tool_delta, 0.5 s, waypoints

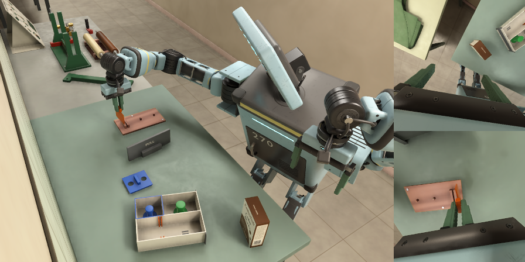R -297 791 1087, -1 100 0, -79 0 -61, 10. L 321 580 537, 0 100 0, -72 0 69, 110. Base. Camera 1843, 3 64 77, 100 -4 0

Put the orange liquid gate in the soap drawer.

R683550456501500518490 L500500500 B500500500
